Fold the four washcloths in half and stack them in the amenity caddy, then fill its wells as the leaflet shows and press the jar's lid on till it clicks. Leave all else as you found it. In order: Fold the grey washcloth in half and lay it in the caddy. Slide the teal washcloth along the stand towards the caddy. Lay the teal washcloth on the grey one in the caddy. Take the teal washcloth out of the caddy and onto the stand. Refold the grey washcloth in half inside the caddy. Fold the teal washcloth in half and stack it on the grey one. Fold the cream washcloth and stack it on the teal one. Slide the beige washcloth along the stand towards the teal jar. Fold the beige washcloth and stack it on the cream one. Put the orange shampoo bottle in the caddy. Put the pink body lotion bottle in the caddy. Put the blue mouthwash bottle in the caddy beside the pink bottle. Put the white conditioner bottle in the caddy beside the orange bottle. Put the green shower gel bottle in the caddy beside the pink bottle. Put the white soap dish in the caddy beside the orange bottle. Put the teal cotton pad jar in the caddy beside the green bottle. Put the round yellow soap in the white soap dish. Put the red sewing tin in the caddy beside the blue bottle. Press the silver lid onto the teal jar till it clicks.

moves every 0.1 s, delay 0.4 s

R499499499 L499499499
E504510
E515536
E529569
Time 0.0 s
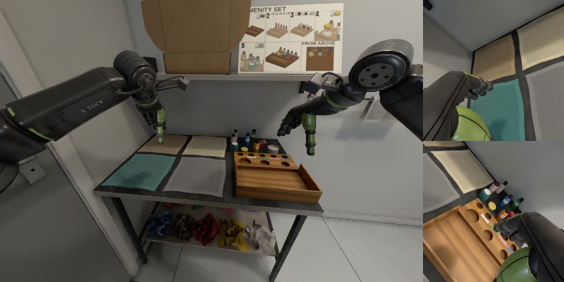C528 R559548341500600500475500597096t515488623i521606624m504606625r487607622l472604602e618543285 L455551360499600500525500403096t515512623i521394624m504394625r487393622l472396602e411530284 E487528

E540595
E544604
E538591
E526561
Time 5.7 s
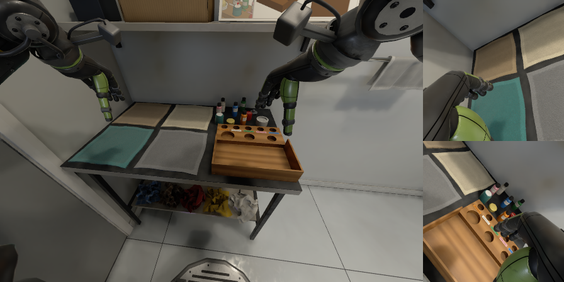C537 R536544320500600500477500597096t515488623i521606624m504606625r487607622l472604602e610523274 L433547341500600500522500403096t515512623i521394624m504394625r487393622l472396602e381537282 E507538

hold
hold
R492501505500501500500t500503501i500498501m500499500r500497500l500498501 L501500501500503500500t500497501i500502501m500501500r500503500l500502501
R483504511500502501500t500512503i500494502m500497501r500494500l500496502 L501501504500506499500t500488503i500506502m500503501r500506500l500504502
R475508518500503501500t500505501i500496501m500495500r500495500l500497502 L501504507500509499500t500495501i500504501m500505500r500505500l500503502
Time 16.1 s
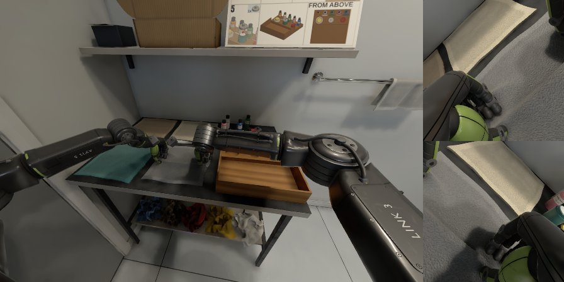C535 R486605359495600499493501600016t516530625i521561625m504560625r488556622l472558609e561548304 L444606365504600498466499406017t516471625i520439624m504439624r488442622l473440609e382559287 E508535

Rt500504499i500499500m500502501r500495500l500494500 Lt499494499i500501500m500499501r500506500l500507500
Rt501516496i500494498m500498500 Lt500486497i500505499m500502500
Rt502527491i500488496m500494498 Lt501477493i499509497m500504499
Rt503529488i499486494m500493497 Lt503473490i499512496m500506498
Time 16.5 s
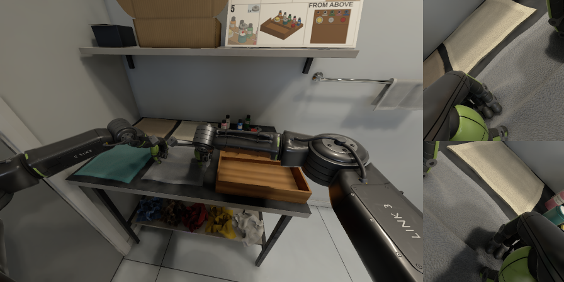C535 R486605359495600499493501600018t515529624i521562625m504562624r488564622l472566609e561548304 L444606365504600498466499406019t516471625i521437625m504438625r488436622l473433610e382559286 E508535

R501500499t502519492i499489496m500494498r500498500l501499500 Lt502484494i499508497m500504499r500502500
Rt502520491i499488496l501499500 Lt502481491i500511496m500505498
Rm500494498r500498500 Lt503479490i500513495m500506498r500502500l500501500
Rt502521490i500486495m500493498r500497500l500498500 Ll500502500
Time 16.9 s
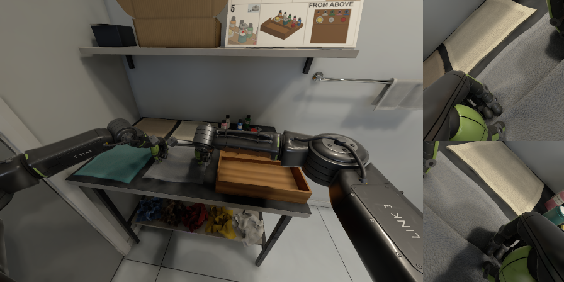C535 R486605359495600499493501600004t516541622i521558624m504560624r488559622l472560609e561548304 L444606366504600498466499406003t516458622i521442624m504440624r488442622l473440610e382559286 E508535

Rt502522490m500492498l500498500 L501500499i499514495m500506498
Ri499485495l500498500 Lt502479489m500506498r500502500
Rr500498499l500498500 Lt502478489i498515495l500501500
Rt502523489i499484494m501492497r500498499l500498500 Lm500507498
Rm501491497r500497499 Ll500501500
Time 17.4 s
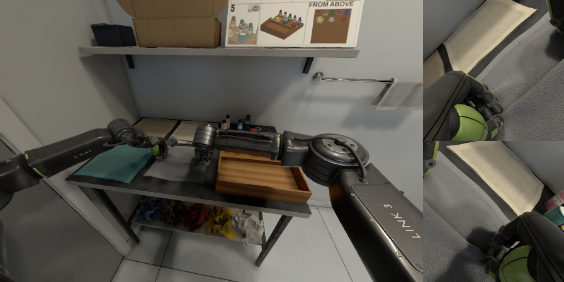C535 R486605359495600499493500600002t516542622i521558625m504559625r488556622l473557609e561548304 L444606366504600498466500406000t516457622i522441625m504442624r488444622l473443609e382559286 E508535

Ri499484494 Lt503477489i499516494r500501499l500501500
Rr500498500l500499500 Ll500501500
R500500498t502525488 Li500516494m501507497r500501500
R500496498i499483493l500499500 L500496498t503476488i500517494r500501500l500501500
R501491498r500498500 L500491498
R501485499m500491496l500499500 L501484499t503476488
R501480499 L501479499i499517493m501507497r500501500l500501500
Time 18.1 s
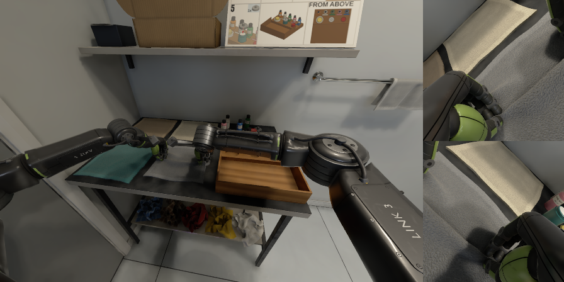C535 R486605359495600499493500600002t516541623i520557625m504558625r488553622l472555609e561548304 L444606366504600498466500406000t515457622i520441625m503443624r488446621l472444609e382559286 E508535

R501477499e498487499 L501477499
R501477499m501492497e497486499 L501477499
R500478499 L501477499
R500479498 L501478498
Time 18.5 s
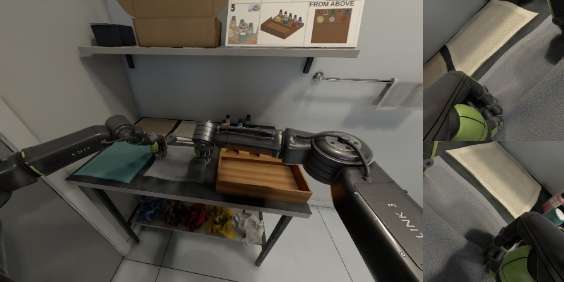C535 R486599358495600499493501600001t515541623i519558625m503557625r488552622l472554609e561546303 L444601365504600498466499406000t516457622i520442625m504443624r488447621l472445610e382557286 E508535

R500478497 L500478497
R501478496 L500478495
R501478495 L500477495
R500478494 L500478494
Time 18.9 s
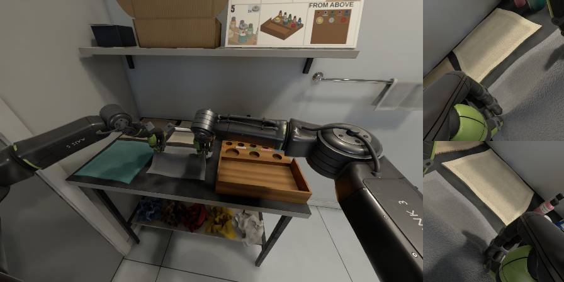C535 R486591358496600499493501600001t515541623i519558625m504557625r488552622l472554609e561541303 L444592365504600498466500406000t516457622i520441625m504443624r488448621l472446609e383555286 E508535

R500479493 L500479493
R499479492 L500479492
R500478492e498485496 L500478492
R500478492499500500500 L499479491
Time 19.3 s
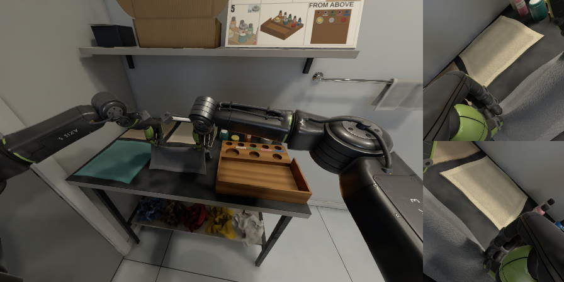C535 R486582357496600499493501600001t515541623i519558625m504557625r488552622l472554609e561537302 L443583363504600498466500406000t516457622i520441625m504443624r488448621l472446609e383552286 E508535

R500480492 L499481491
R499483492 L500483492
R500487493 L500486494
R500490495 L501490495
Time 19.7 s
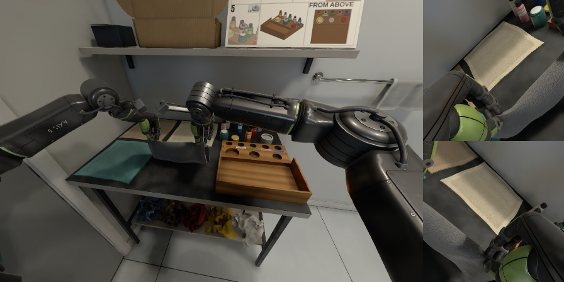C535 R486573354496600499493501600001t515541623i519558625m504557625r488552622l472554609e561531300 L443574360504600498466500406000t516457622i520441625m504443624r488448621l472446609e382550286 E508535

R501494497 L501494497
R501497498
hold
hold
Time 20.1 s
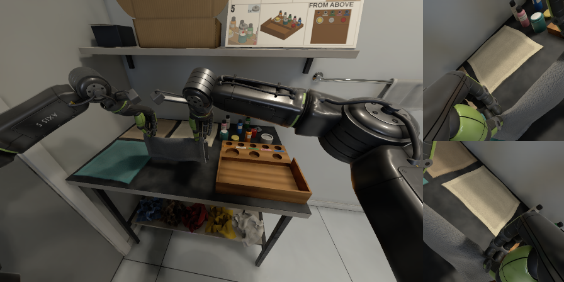C535 R485567351496600498493501600001t515541623i519558625m504557625r488552622l472554609e561528299 L443569358504600498466499406000t516457622i520441625m504443624r488448621l472446609e382548285 E508535

hold
hold
hold
hold
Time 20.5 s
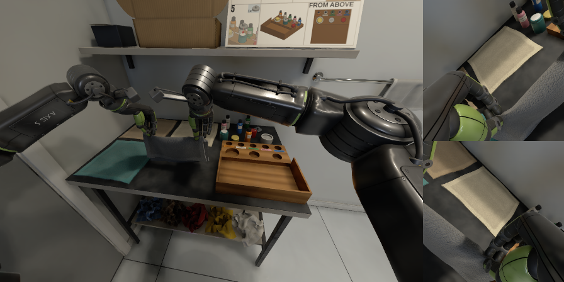C535 R485567351496600498493501600001t515541623i519558625m504557625r488552622l472554609e561528299 L443568358504600498466499406000t516457622i520441625m504443624r488448621l472446609e382548285 E508535

hold
hold
hold
hold
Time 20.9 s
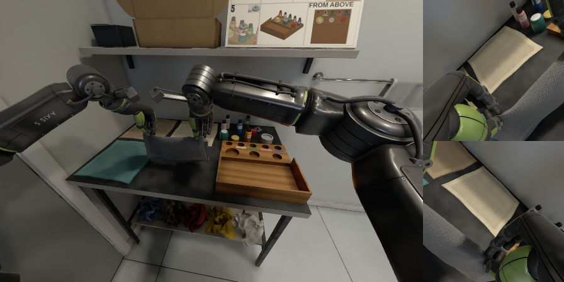C535 R485567351496600498493501600001t515541623i519558625m504557625r488552622l472554609e561528299 L443568358504600498466499406000t516457622i520441625m504443624r488448621l472446609e382548285 E508535

hold
hold
hold
hold
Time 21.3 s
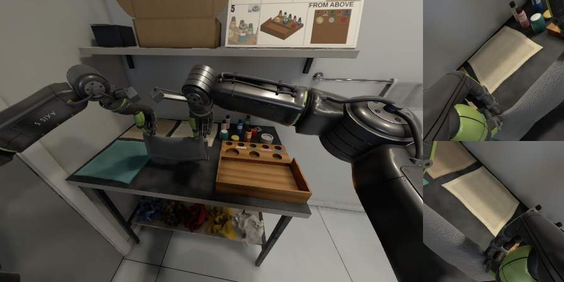C535 R485567351496600498493501600001t515541623i519558625m504557625r488552622l472554609e561528299 L443568358504600498466499406000t516457622i520441625m504443624r488448621l472446609e382548285 E508535

hold
R504493496 L505493496
R509487493 L509487492
R514482490 L514481489
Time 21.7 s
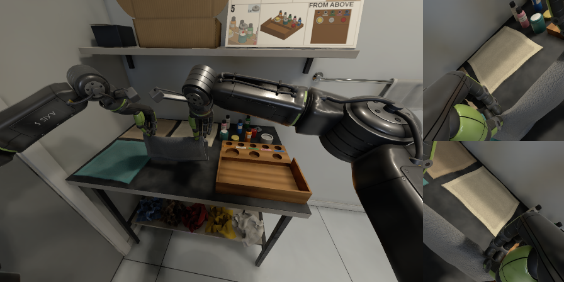C535 R485567351496600498493501600001t515541623i519558625m504557625r488552622l472554609e561528299 L443568358504600498466499406000t516457622i520441625m504443624r488448621l472446609e382548285 E508535

R518480488 L518480487
R520484488 L520485487
R522492489 L521492488e507490506
R523496489 L523496489e508491507
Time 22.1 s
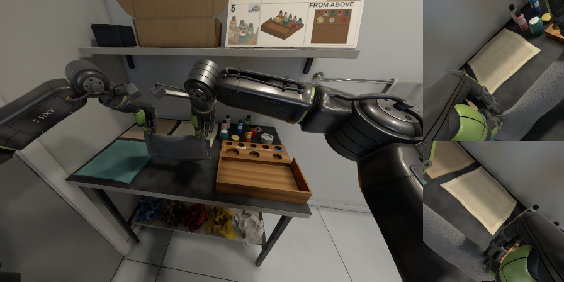C535 R488563349496600498493501600001t515541623i519558625m504557625r488552622l472554609e564526298 L446564355504600498466500406000t516457622i520441625m504443624r488448621l472446609e384546287 E508535

R524497489 L524497489
R525498489 L525498489
R527498490e525499491 L527498490
R528498490 L528498490
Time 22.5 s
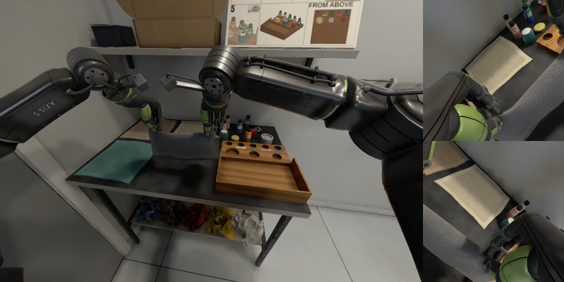C535 R497558344496600499493501600001t515541623i519558625m504557625r488552622l472554609e573524296 L455560351504600498466500406000t516457622i520441625m504443624r488448621l472446609e386542290 E508535

R529498490 L528498490
R529499490 L529499490
R529499491 L530498491
R530498491 L530498491
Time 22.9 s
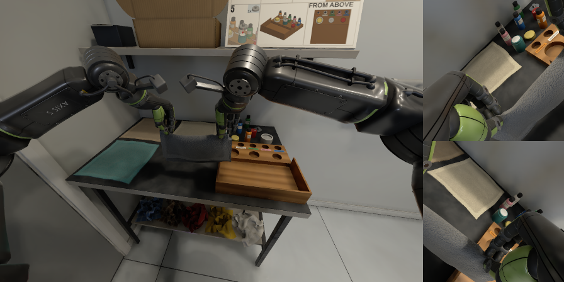C535 R508558340496600499493501600001t515541623i519558625m504557625r488552622l472554609e584525292 L466559347504600498466500406000t516457622i520441625m504443624r488448621l472446609e391540294 E508535

R531498490 L530499490
R530499490e525503483 L529499490
R530499490 L529498490
R529499490 L529498490
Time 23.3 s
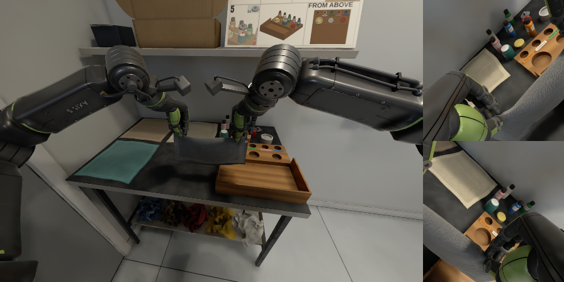C535 R521558337496600499493501600001t515541623i519558625m504557625r488552622l472554609e595527287 L478559343504600498466500406000t516457622i520441625m504443624r488448621l472446609e399538300 E508535

R529499490 L529499490
R529499490 L529499490
R529499489 L529499489
R531500488 L530500488
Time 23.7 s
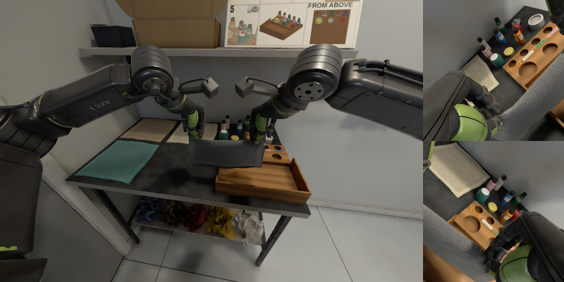C535 R533558333496600499493501600001t515541623i519558625m504557625r488552622l472554609e606529280 L491559339504600498466500406000t516457622i520441625m504443624r488448621l472446609e408535306 E508535

R533501487 L532501488
R532502487 L532502488
R529502488 L529503488
R522503490e513506479 L522504490
